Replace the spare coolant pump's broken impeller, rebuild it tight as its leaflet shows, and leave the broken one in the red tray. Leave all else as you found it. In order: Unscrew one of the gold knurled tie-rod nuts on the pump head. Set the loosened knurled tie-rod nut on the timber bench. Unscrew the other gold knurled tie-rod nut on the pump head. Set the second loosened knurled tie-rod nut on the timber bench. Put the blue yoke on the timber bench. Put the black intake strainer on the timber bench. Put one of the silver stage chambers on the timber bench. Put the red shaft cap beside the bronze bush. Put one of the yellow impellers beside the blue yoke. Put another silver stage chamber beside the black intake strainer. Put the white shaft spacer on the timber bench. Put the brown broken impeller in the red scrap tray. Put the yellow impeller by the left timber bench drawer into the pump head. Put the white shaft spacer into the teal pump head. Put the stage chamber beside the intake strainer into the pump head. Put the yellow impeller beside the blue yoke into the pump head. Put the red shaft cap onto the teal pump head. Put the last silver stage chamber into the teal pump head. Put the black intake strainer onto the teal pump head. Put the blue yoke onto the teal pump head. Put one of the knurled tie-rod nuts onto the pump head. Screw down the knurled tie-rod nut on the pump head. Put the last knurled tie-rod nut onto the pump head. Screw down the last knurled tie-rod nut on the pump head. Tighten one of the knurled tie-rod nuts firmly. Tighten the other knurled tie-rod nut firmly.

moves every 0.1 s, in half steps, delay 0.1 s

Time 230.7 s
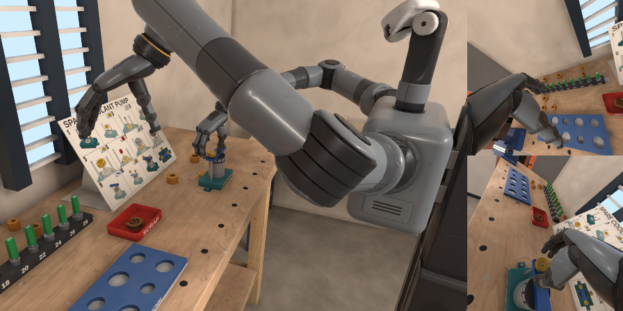C524 R486613512500600501422501438048t517515624i526579624m506579624r487540566e587555557 L452553398501600500598499520096t517513622i529394623m506393625r482393621e528539340

R500500500
hold
hold
hold
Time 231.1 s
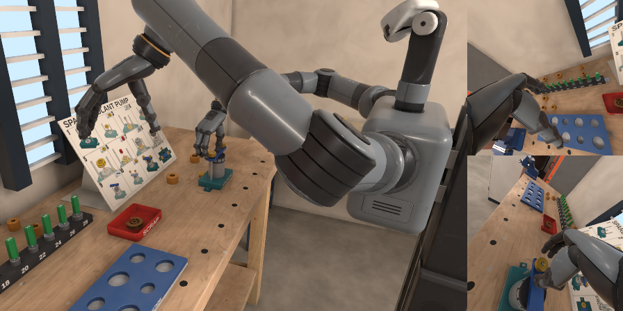C524 R486613512500600500438500422048t517515624i526579624m506579624r487540566e585560557 L452553398501600500598499520096t517513622i529394623m506393625r482393621e528539340

hold
R501500503
hold
hold
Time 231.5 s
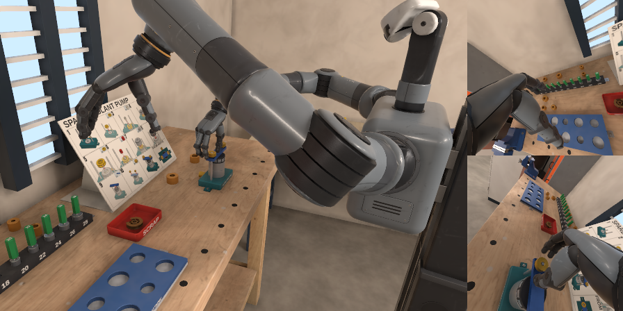C524 R486613512500600500438500422048t517515624i526579624m506579624r487540566e585560557 L452553398501600500598499520096t517513622i529394623m506393625r482393621e528539340

hold
hold
R503502499t500502500i500498500m500498500
R504504500t500508500i499492500m500492500
R504502500t500512500i499489500m500488500
